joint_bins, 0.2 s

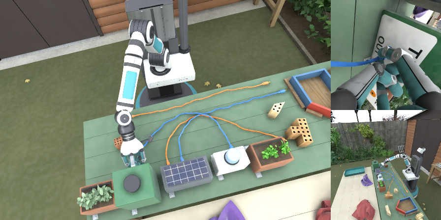R joints 24 18 99 57 25 -36, 737 -196 63, 78 5 -62, 53 -56 63, 31, tips 0 30 95, 2 -15 145, 16 22 108, -14 -2 145, 16 4 113. Torso joints 428. Base. Camera 986 -10 1028, -48 -1 -88, 16 98 -10

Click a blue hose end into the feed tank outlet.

129 125 132 122 130 133 23 128 128 128 128 128 128 128 128 128 128 128 128 128 128 128 128 128 128 128
